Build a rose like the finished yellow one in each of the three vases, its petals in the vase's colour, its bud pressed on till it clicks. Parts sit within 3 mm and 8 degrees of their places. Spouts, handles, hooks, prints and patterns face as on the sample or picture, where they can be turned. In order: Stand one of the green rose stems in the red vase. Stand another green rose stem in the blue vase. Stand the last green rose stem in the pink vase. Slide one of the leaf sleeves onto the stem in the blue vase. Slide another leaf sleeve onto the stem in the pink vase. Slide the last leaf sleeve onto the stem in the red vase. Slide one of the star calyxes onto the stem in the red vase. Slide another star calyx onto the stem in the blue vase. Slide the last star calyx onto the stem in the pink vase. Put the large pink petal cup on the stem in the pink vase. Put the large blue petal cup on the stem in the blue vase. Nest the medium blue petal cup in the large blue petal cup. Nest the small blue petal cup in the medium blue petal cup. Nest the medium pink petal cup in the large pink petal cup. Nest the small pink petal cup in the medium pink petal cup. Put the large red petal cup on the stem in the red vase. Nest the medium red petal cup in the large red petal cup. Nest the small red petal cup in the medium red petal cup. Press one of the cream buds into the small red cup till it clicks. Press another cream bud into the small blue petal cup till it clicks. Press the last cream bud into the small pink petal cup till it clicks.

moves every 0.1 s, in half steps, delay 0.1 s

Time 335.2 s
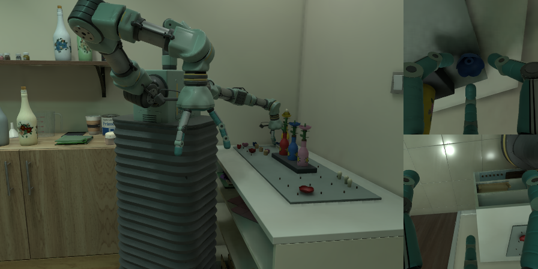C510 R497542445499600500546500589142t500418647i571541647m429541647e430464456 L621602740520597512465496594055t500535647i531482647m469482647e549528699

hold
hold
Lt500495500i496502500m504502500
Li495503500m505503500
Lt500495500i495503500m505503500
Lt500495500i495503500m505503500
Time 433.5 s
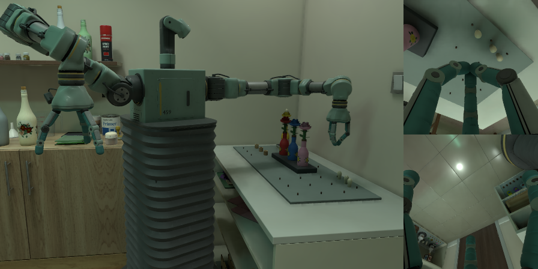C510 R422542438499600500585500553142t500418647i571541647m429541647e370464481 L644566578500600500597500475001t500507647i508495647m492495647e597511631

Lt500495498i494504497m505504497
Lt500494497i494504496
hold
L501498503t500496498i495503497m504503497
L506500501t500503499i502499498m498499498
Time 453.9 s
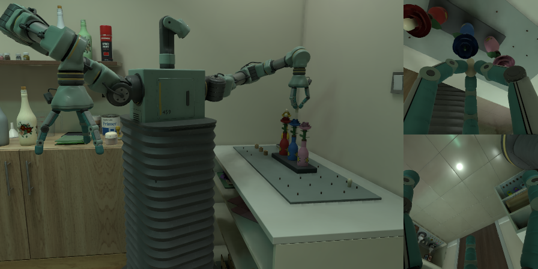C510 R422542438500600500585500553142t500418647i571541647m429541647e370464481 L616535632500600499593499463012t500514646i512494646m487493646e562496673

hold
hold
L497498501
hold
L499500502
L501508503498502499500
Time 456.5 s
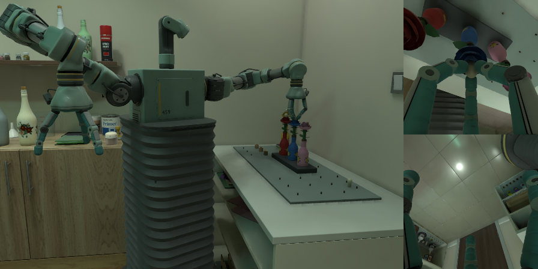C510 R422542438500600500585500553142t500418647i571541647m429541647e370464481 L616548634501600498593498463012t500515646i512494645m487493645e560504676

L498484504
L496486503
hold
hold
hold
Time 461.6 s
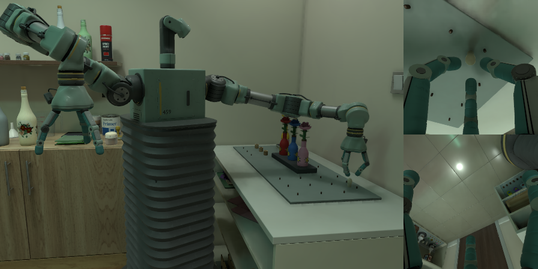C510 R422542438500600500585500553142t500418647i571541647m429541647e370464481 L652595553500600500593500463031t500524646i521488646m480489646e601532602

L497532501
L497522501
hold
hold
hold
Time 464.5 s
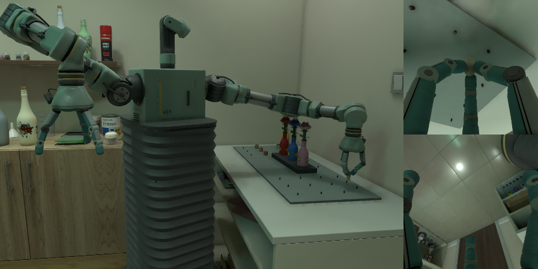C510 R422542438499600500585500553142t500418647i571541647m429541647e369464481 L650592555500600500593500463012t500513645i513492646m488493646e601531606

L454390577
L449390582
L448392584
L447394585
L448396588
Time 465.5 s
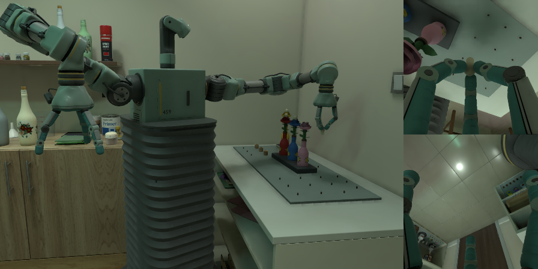C510 R422542438499600500585500553142t500418647i571541647m429541647e370464481 L632551588500600500593500463012t500513645i513492646m488493646e591509643

L442420596
L448444584
L461476563
L476500539
L487508520
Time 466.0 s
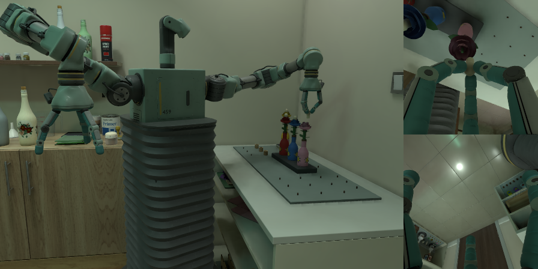C510 R422542438500600500585500553142t500418647i571541647m429541647e370464481 L621537605500600500593500463012t500513645i513492646m488493646e580501658

hold
hold
hold
hold
L499508502499500502500
L502518501501500503500
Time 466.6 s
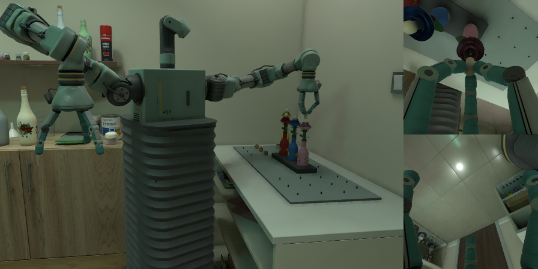C510 R422542438499600500585500553142t500418647i571541647m429541647e370464481 L620538608500600500593500463012t500513645i513492646m488493646e578501660

L502526501
L500528500501500503500
L500526500
L497522501
L497520501
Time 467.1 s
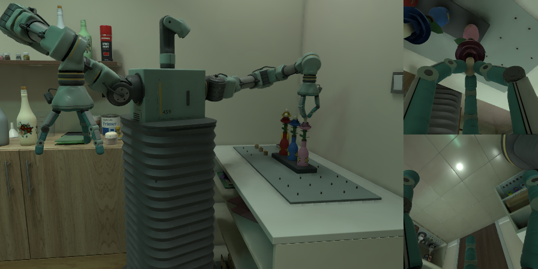C510 R422542438499600500585500553142t500418647i571541647m429541647e370464481 L620543608498600500593502463012t500513645i513492646m488493646e578502660

L497518501t500490495i485508491m515509490
L497518501
L497518501
L497518501
L499520502e503516499
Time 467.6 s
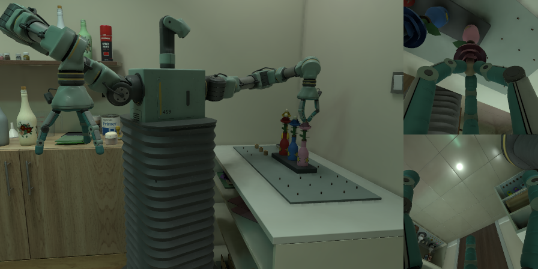C510 R422542438500600500585500553142t500418647i571541647m429541647e370464481 L620547608498600500593502463012t500513646i513492646m488493645e578503661

L499526502e503516499
L501528503
Lt500489494m515508492
hold
L501512503
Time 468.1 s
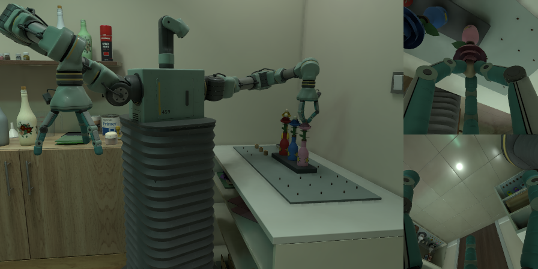C510 R422543438500600500585500553142t500418647i571541647m429541647e370464481 L620548608499600500593501463012t500513645i513493644m488494644e578504661

L501500503
L501492503
L501488503
L499484502
L497482501
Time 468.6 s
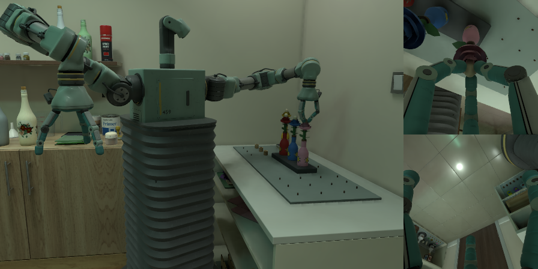C510 R422542438499600500585500553142t500418647i571541647m429541647e370464481 L620548608498600500593502463012t500514645i513492645m488494645e578504661

hold
hold
hold
hold
L499506502500504500500
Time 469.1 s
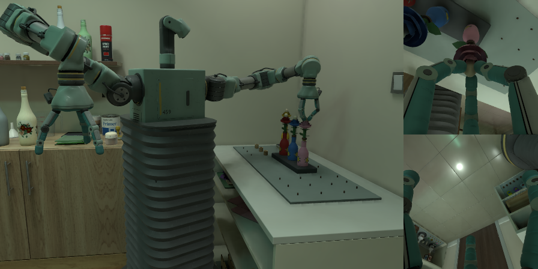C510 R422542438499600500585500553142t500418647i571541647m429541647e370464481 L620546608498600500593502463012t500514645i513492645m488494645e578503660

L497512501500508500500
L497512501t500488495i485509492
hold
hold
hold
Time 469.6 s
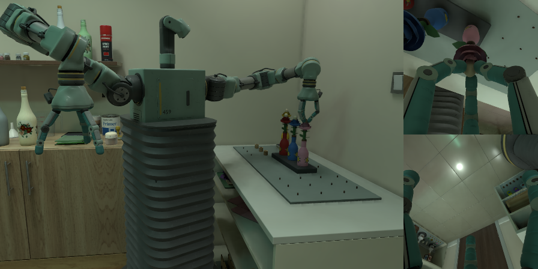C510 R422542438500600500585500553142t500418647i571541647m429541647e370464481 L620548608497600500591502460012t500513646i513492645m488494645e578504661

L499498502t500491496i489507494m512505494
L499496502t500497498i496502498m504502498
Lt500501500i501500500m499500500
L497494501t500502500i502499500m498499500
L496484503t500503500i502499500m497498500
L493470505t500504500i503498500m497498500
L481452515t500513500i511494501m490493501
L465440525t500520500i518490501m483489501
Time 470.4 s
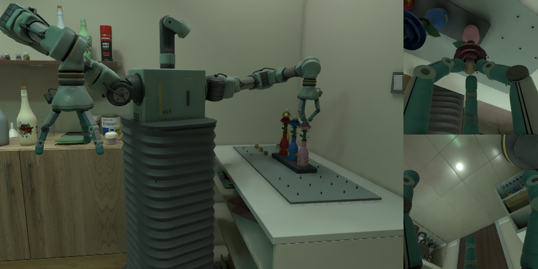C510 R422542438499600500585500553142t500418647i571541647m429541647e370464481 L620546608497600500592503460020t500518646i516491646m484492645e578503661

L446432540t500525500i523487501m477486501
L431426552499500497500t500522500i519488500m480488500
L419424562i512493500m487492500e431466552
L413426565e418458555
L407428567501500498500e407452554
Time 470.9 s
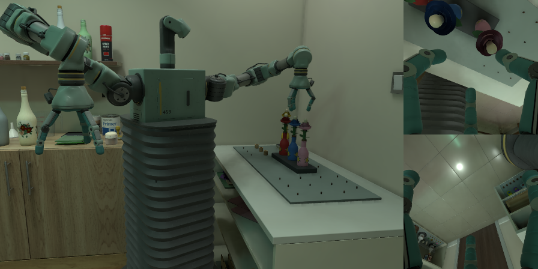C510 R422542438499600500585500553142t500418647i571541647m429541647e370464481 L611533616499600500592501460080t500548647i541476647m459476647e569497667

L407432567
L409440568501500498500
L416450563
L431472552
L450490537
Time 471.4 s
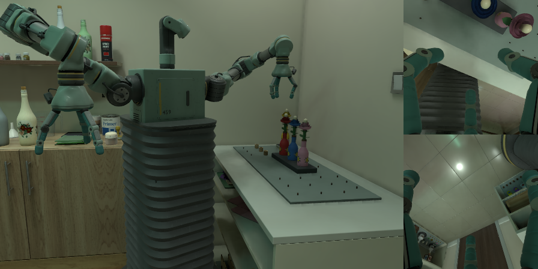C510 R422542438500600500585500553142t500418647i571541647m429541647e370464481 L593521629500600500592500460084t500550646i543475647m457475647e550488678

L471502521
hold
hold
hold
hold
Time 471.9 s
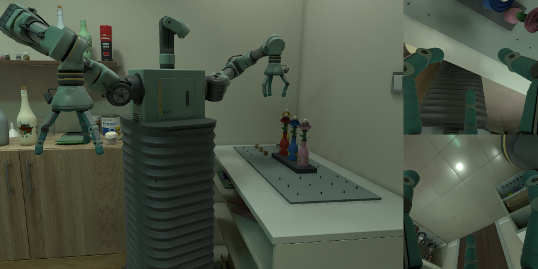C510 R422542438500600500585500553142t500418647i571541647m429541647e370464481 L587520633500600500592500460084t500550646i543475647m457475647e542488681

hold
hold
hold
hold
hold
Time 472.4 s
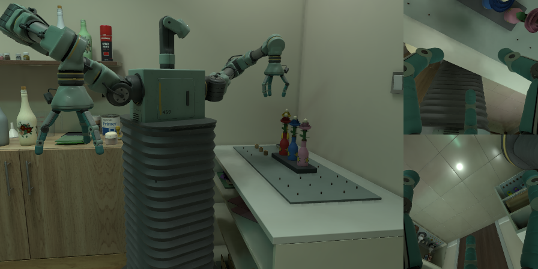C510 R422542438500600500585500553142t500418647i571541647m429541647e370464481 L586520633500600500592500460084t500550646i543475647m457475647e542488681

hold
hold
hold
hold
hold
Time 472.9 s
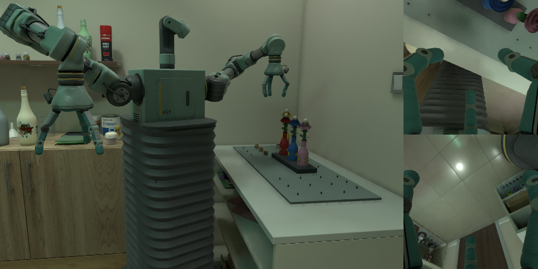C510 R422542438500600500585500553142t500418647i571541647m429541647e370464481 L587520633500600500592500460084t500550646i543475647m457475647e542488681

done
